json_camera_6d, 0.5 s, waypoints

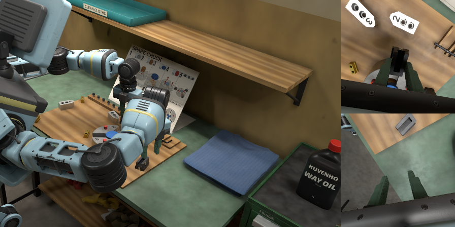R -68 131 1221, -11 86 50, 80 -22 56, 41. L -184 3 1509, -11 86 50, 91 29 -29, 29. Base. Camera 893, 11 -86 -50
{"right": {"position": [-0.068, 0.131, 1.221], "rotation": [-0.595, -0.459, 0.660, 0.796, -0.220, 0.564], "gripper": 0.041}, "left": {"position": [-0.184, 0.003, 1.509], "rotation": [0.392, -0.428, 0.814, 0.913, 0.286, -0.290], "gripper": 0.029}, "base": [0.000, 0.000, 0.000]}

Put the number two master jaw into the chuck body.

{"right": {"position": [-0.068, 0.132, 1.221], "rotation": [-0.595, -0.459, 0.660, 0.796, -0.220, 0.564], "gripper": 0.041}, "left": {"position": [-0.190, 0.029, 1.517], "rotation": [0.393, -0.428, 0.814, 0.913, 0.286, -0.290], "gripper": 0.000}, "base": [0.000, 0.000, 0.000]}
